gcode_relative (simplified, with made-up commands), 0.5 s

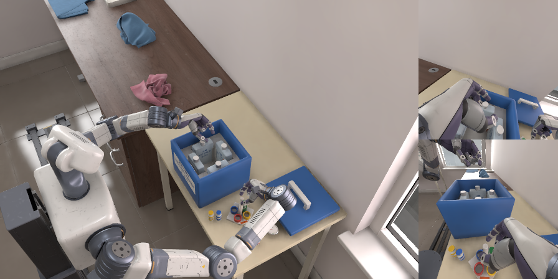R 601 -100 135, -51 24 -82, 43 90 0, 15, tips 15 26 124, 15 68 125, 6 43 71, -10 40 63, -21 39 59. L 580 132 289, 38 -66 -65, -87 -50 0, 20, tips 15 -22 124, 15 -71 125, 6 -43 74, -10 -41 66, -21 -39 59. Base. Camera 62 -807 1557, 31 56 -77, 87 -49 -1

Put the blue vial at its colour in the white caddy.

T1 G91 G1 X-31.3 Y11.8 Z0.3 A-8.2 B-16.1 C0.0 S24.2
T1 M100 (thumb) 0.0 -6.1 0.0
T1 M100 (index) -0.2 5.9 -0.3
T1 M100 (middle) 0.1 -0.3 1.5
T1 M100 (ring) 0.0 0.1 1.4
T2 G91 G1 X0.0 Y0.0 Z0.0 A0.0 B0.0 C0.0 S19.6
